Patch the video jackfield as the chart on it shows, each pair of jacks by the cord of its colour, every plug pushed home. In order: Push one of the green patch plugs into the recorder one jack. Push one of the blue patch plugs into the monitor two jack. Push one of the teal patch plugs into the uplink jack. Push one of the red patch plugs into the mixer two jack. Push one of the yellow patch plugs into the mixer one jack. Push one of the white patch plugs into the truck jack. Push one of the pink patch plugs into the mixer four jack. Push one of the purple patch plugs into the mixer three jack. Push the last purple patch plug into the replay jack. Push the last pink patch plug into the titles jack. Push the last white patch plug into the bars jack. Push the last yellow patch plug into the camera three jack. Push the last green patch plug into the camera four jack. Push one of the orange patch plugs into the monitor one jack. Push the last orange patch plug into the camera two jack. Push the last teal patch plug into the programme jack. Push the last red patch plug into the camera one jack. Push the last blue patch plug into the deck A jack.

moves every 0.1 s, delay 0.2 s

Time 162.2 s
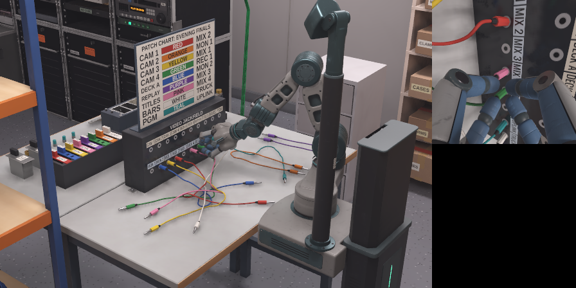C525 R497759798435555551513441580018t500480656i517500656m500517656r481500656e581668747

R544495538492496490500m500502501
R541496545492495490500
R540497548492495490500
R540499549492496489500
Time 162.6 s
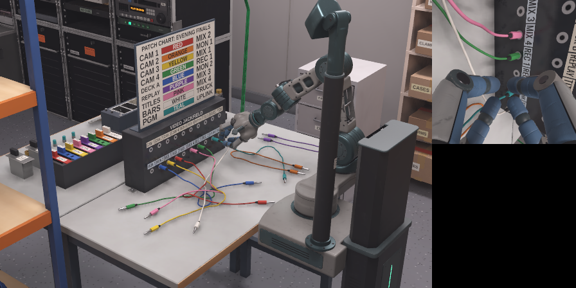C525 R515757811440568543502448585021t500480657i520500657m500520657r480500657e596667747

R540499548493496489500
R539500547493496489500
R539500547493496489500
R539500548493496489500
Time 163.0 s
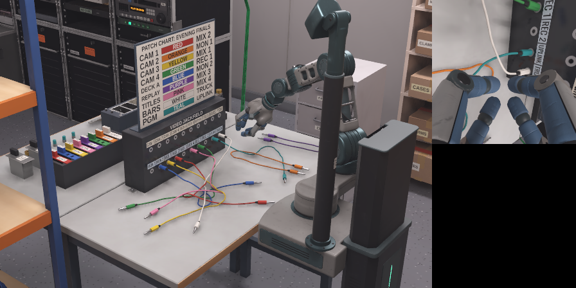C525 R532757831450581531488458590021t500480657i520500658m500520657r480500657e598669758

R539500548494496489500
R538500547494497489500
R536500543495497489500
R532500539496497490500
